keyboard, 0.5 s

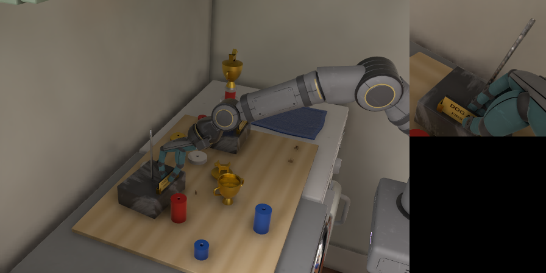R -68 611 825, -20 94 -28, -87 -4 48, 5, tips 12 30 104, 17 47 105, 3 47 105. Base. Camera 702, 2 52 86, 100 -4 0

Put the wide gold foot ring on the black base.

> d3 r5 w6 e1 z11 thumb 0 -3 0 index 1 6 0 middle 0 4 0
